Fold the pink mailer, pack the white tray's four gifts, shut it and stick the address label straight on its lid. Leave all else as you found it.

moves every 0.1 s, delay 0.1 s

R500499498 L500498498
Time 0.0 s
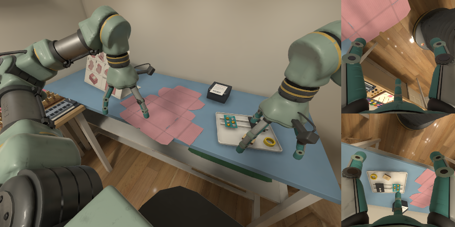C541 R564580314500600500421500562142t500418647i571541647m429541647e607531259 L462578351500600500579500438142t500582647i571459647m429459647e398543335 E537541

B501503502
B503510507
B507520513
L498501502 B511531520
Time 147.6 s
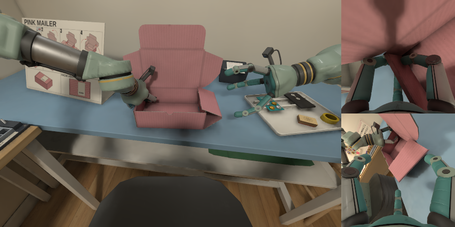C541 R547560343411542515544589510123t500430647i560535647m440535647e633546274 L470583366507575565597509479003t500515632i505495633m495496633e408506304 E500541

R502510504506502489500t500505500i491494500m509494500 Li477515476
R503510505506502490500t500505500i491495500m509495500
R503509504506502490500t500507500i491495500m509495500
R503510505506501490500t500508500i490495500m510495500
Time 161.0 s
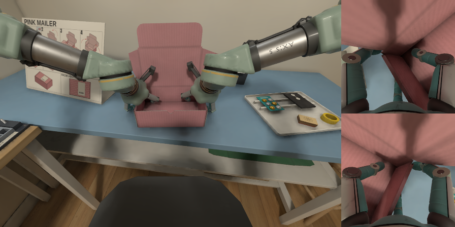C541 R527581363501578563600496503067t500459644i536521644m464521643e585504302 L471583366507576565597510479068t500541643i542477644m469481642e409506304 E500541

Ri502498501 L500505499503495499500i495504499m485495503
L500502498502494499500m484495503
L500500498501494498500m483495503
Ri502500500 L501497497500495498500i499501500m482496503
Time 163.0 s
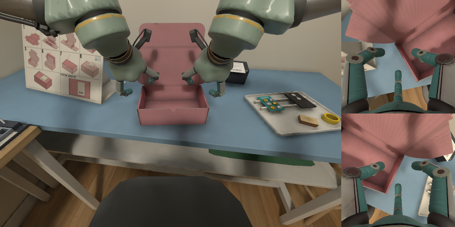C542 R525557353501578563600496504067t500459644i536521644m464521643e587491288 L472557355503578563599504490067t500541643i536480643m464479643e408491290 E500541

R501499499
R501499499
hold
hold
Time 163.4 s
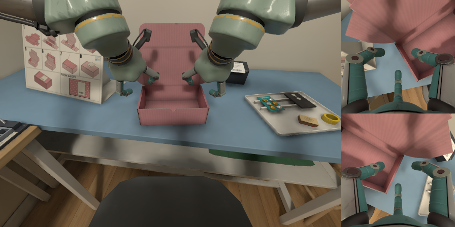C542 R526557353501578563600496504067t500459644i536521644m464521643e587491288 L472557355503578563599504490066t500541643i536480643m464479644e408491290 E500541

hold
R500497499 L500497499
R500492499e499494499 L500493499e501495502
R500485499e499486500 L500486499e501488502
R500477499e499478500 L500478499e501480502
R500471498e500475501 L500471499e500475501
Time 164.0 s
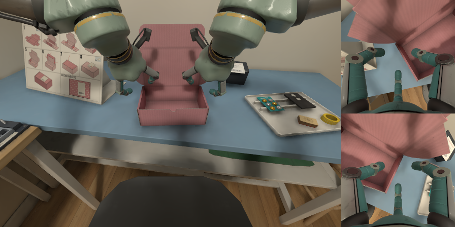C542 R526556353501578563600496504067t500459644i536521644m464521643e587490287 L472556354503578563599504490066t500541643i536480643m464479644e408491289 E500541

R500467499e500473500 L500466499e500473500
R500468499e500473500 L500467499e500473500
R500470499e500474501 L500470499e500474501
R500472499e500474501 L500472499e501474502
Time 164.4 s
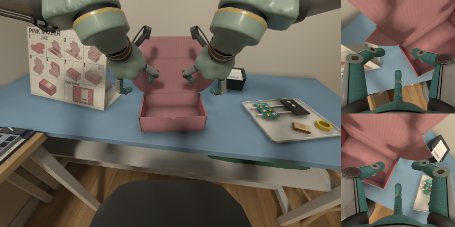C542 R526555353501578563600496504067t500459644i536521644m464521643e587490287 L472555355503578563599504490066t500541643i536480643m464479644e408490289 E500541

R500472499e500474502 L500472499e501474502
R500472499e500474502 L500472499e501474502
R500472499e500474502 L500472499e501474502
R500472499e500474502 L500472499e501475502
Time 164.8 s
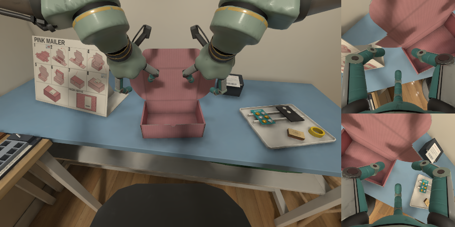C542 R526555353501578563600496504067t500459644i536521644m464521643e587490287 L472555355503578563599504490066t500541643i536480643m464479644e408490289 E500541

R500473499e500475502 L500473499e501475502
R500473499e500475501 L500473499e500475502
R500473499e500475502 L500474499e500476502
R500473499e500475502 L500474499e500476502
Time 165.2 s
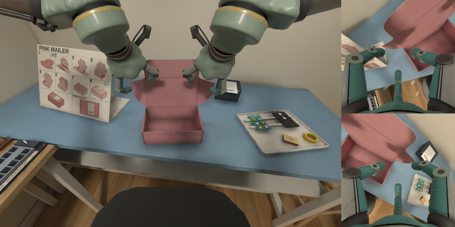C542 R526555353501578563600496504067t500459644i536521644m464521643e587490287 L472555355503578563599504490066t500541643i536480643m464479644e408490289 E500541

R500474499e500475502 L500474499e500476503
R500477499e500476504 L500477499e501476504
R500483499e500480505 L500482499e501480504
R500490499e500489504
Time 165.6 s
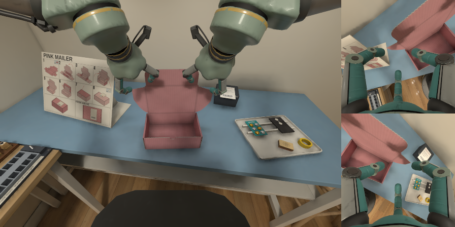C542 R526555353501578563600496504067t500459644i536521644m464521643e587490287 L472555355503578563599504490066t500541643i536480643m464479644e408491289 E500541

Re500496503
hold
hold
hold
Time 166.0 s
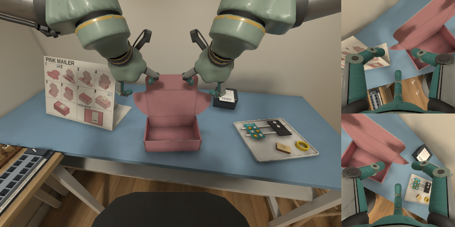C542 R526557353501578563600496504067t500459644i536521644m464521643e587491287 L472557355503578563599504490066t500541643i536480643m464479644e408491290 E500541

R500476498 L500476498
R500458498 L500458498
R500458498 L500457498
R500475497
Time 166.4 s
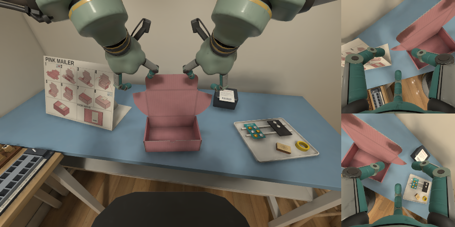C542 R526549352501578563600496504067t500459644i536521644m464521643e587489285 L472549354503578563599504490066t500541643i536480643m464479644e408489287 E500541

hold
R500498501
hold
hold
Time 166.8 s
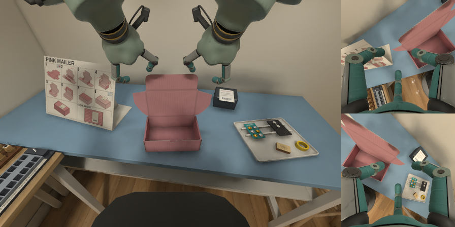C542 R526546353501578563600496504067t500459644i536521644m464521643e587487283 L472546355503578563599504490066t500541643i536480643m464479644e408488285 E500541

Rt500498501i502501501m498501501
Rt500488504i510506504m490506504
Rt500474505i521512505m478513505
Rt500467502i529517502m474515503
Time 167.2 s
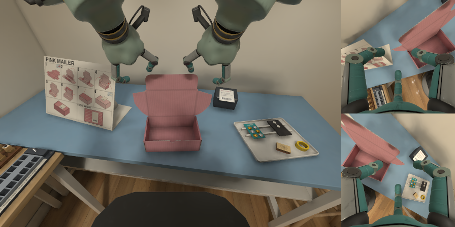C542 R526546352501578563600496504082t500451647i542524647m458524646e587487283 L472546354503578563599504490066t500541643i536480643m464479644e408487285 E500541

Rt500473499i524514499m475514499
Rt500486498i515508497 L500498499
Rt500494498m493504498
Rt500498499i502501499
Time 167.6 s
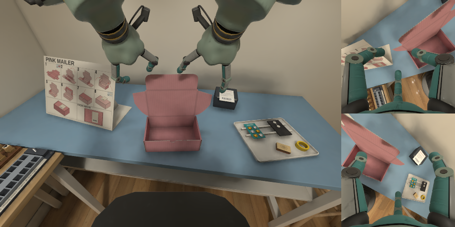C542 R526546353501578563600496504142t500419647i570540647m430540647e587487283 L472546354503578563599504490066t500541643i536480643m464479644e408488285 E500541

Rt500499500
Lt500501501i501499501m499499501
Lt500509504i508495504m493496504
Lt500524506i520488506m480489505
Lt500531503i527484503m472484502
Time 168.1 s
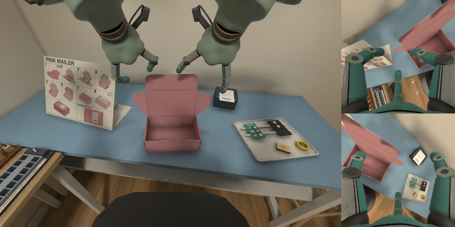C542 R526546353501578563600496504142t500418647i571541646m429541646e587487283 L472546354503578563599504490072t500544645i538478645m462478645e408487285 E500541

Lt500531499i526485499m474485499
Lt500517498
Lt500508498
hold
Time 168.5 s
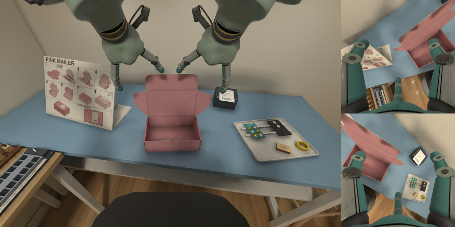C542 R526546353501578563600496504142t500418647i571541646m429541646e587487283 L472546354503578563599504490142t500581647i568461647m431461647e408487285 E500541

hold
E495501
E477507
Lt500499500 E453514
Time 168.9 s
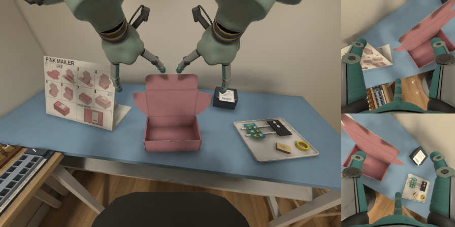C542 R526546353501578563600496504142t500418647i571541646m429541646e587487283 L472546354503578563599504490142t500583646i570459647m430460647e408487285 E500541

E438518
E444516
hold
hold
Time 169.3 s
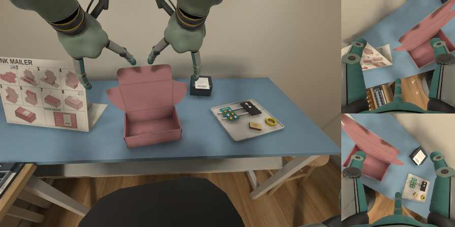C545 R500544356488578562597496524142t500418647i571541646m429541646e574486301 L447545347490578562599504510142t500582646i570459647m430460647e399486267 E488545

hold
hold
hold
hold
hold
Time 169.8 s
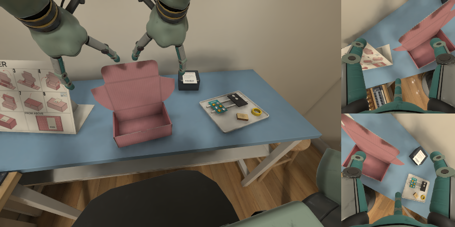C546 R493544357484578561595496530142t500418647i571541646m429541646e570486305 L440544344487578562599504516142t500582646i570459647m430460647e397486261 E485546

B500496503
B499484513
B498468526
L506498500 B497458534
B498459532
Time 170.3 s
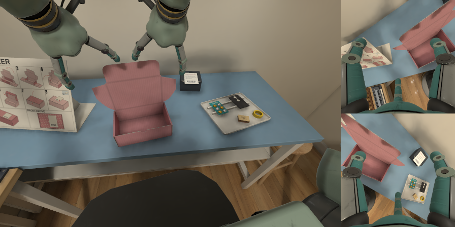C546 R493544357485578561595495529142t500418647i571541646m429541646e573486306 L441545344487578562599503516142t500582646i570459647m430460647e400486261 E485546

B498471523
hold
hold
hold
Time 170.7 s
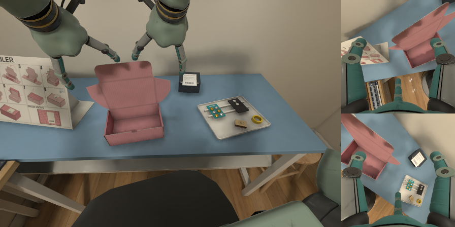C546 R492544357484578561595497530142t500418647i571541646m429541646e566486305 L439544344486578561599505516142t500582646i570459647m430460647e393486260 E485546

hold
hold
hold
hold
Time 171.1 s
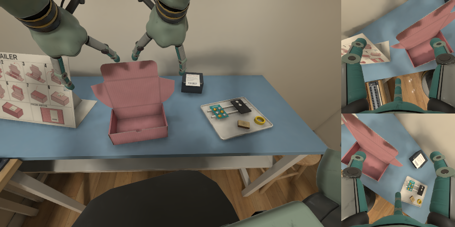C546 R493544356485578561595496529142t500418647i571541646m429541646e571486306 L440544344487578562599504516142t500582646i570459647m430460647e398486261 E485546

hold
hold
hold
hold
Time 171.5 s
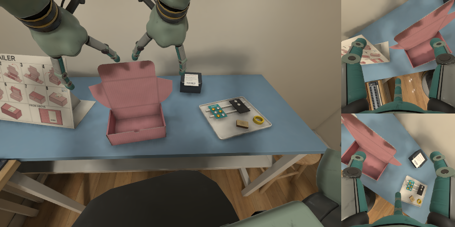C546 R493544357484578561595496530142t500418647i571541646m429541646e570486305 L440544344487578562599504516142t500582646i570459647m430460647e397486261 E485546

hold
R510508499498504501500t500502500i498499500m502499500 L496498495499495498500t500498500i499501500m501500500
R517518498497509502500t500510500i491495500m509495500 L489498492498490495500t500489500i492505500m509505500
R523526498495512503500t500512500i489494500m511494500 L484498489497486493500t500488500i490506500m510506500
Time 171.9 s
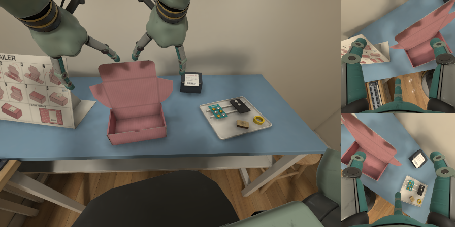C546 R493544356485578561596496529142t500418647i570540647m430540647e570486306 L440544344486578561598504517142t500581647i570460647m430460647e397486261 E485546

R525528498495513504500t500510500i490494500m510494500 L482498488496485492500t500490500i491505500m509505500
R526527499495513504500t500507500i490495500m510494500 L482498487496485492500t500493500i491505500m509505500
R527527498495514504500t500506500i490494500m510494500 L482498487496485492500t500495500i491505500m509505500
R527527498494514503500t500505500i490494500m510494500 L483498487497486493500t500495500i491505500m509505500
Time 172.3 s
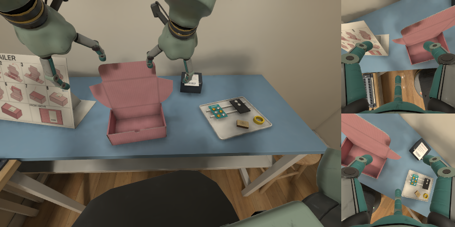C546 R501554356490581558599502515117t500432647i557533647m443533647e574489308 L434544341484582556594496533118t500567647i558467647m442467647e395486258 E485546

R526526498494514503500t500506500i490494500m510494500 L483498488497485493500t500494500i491505500m509505500
R527526499494515503500t500507500i490494500m510494500 L483498488496485493500t500493500i491505500m509505500
R528525499494515504500t500508500i490494500m510494500 L483498488496485492500t500492500i491505500m509505500
R529525499494515504500t500509500i490494500m510494500 L483498488496485492500t500492500i490506500m510506500
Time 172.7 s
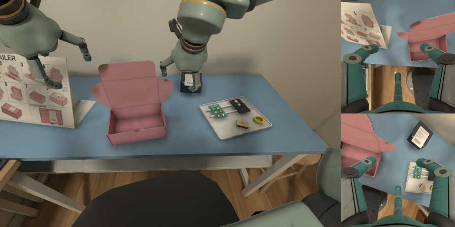C546 R510563356496584554600506498092t500440647i544526647m456525647e579494310 L428544337482585549587490549096t500560647i547473647m453473647e392487255 E485546

R529525498494515504500t500509500i490494500m511494500 L482498488497485492500t500492500i490506500m510506500
R529524499494515504500t500509500i491495500m506497500 L482498488496485493500t500492500i490506500m510506500
R530523499494516504500t500510500i495497500m505498500 L482498487496485493500t500491500i489506500m511506500
R531522499494516504500t500512500i497498500m503498500e522524506 L482497488496485493500t500488500i494503500m505503500
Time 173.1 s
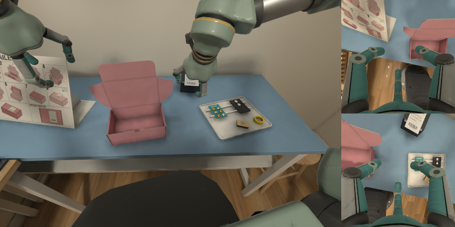C546 R520572355501588548597510480067t500451647i533519647m467519647e585499312 L422544333482589542576485564071t500549647i535480647m465480647e389488253 E485546

R531522499493516504500m501499500e522525505 L483498487497485492500t500488500i494503500m506503500e487510497
R532520499493516504500t500507498i489494497m511493497e524527504 L483497488497486492500t500488500e487511497
R532519499493517504500t500504500i499500500m501499500e525529503 L482498488497485492500t500496499i493504498m508504498e487511497
R532518499494517504500t500502500e525528501 L481498488496485493500t500489496i483510493m517510493
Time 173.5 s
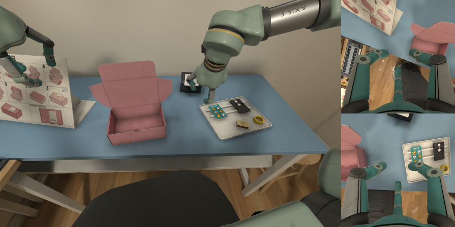C546 R530580355504591540591513462052t500463647i528516646m471516646e593507313 L416543329483592535562482576050t500535647i527484647m473484647e385490250 E485546

R533518499493518504500t500501500 L482499487496485493500t500497500i501500500m499500500
R534517499493518504500 L482498487496485493500i505497502e490509496
R534516499493518504500e523524494 L482498487496486492500e487513497
R533515499493517504500e524527494 L482498488496485492500e488513497
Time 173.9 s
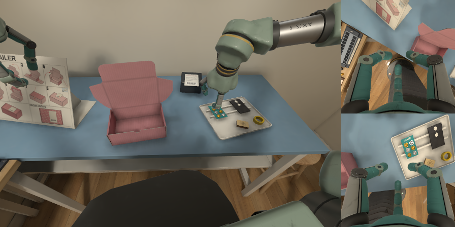C546 R542587355507595532581513443051t500466646i529517647m471516647e602516312 L410544325486595528546481587038t500529646i522487646m477487646e381493248 E485546

R533514499494517504500 L482498488496485492500m499499500
R533514499493517504500 L482499488496485493500
R534514499493517504500e521523490 L482498488497485493500
R534515499493517504500e520526491 L482498488497485493500
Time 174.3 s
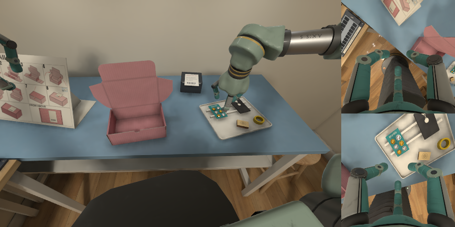C546 R553592354508597523567512427051t500466646i529517647m471517647e610524309 L404543321491597522529481594044t500530647i525485647m474485647e377496246 E485546

R533516499494517504500 L482498488497486493500e491509495
R533517499494517504500 L487499491497490495500e493508498
R532517499493517504500
R532517499493517504500
